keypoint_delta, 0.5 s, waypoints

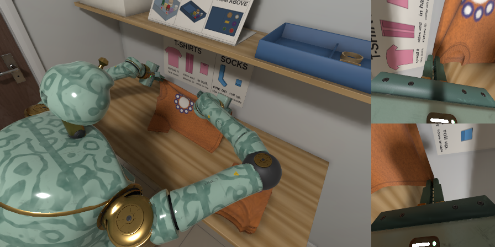R 206 536 676, 55 57 61, 37 -82 44, 4. L -103 535 928, 53 58 62, -38 82 -43, 4. Base. Camera 732, 3 67 74, 100 -4 0

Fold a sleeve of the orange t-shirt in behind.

R500495500501500501504492504 L500496500500499502503490505 B500500500
